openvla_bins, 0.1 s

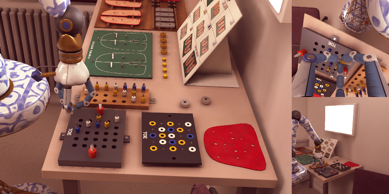R -200 33 1023, -5 87 49, 11 -48 87, 12, tips 0 -15 132, 12 6 132, -12 6 132. Base. Camera 702, 4 -81 -58

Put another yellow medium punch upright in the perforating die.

129 131 120 115 126 129 18 128 128 128 128 128 128 128 128 128 128 128 128
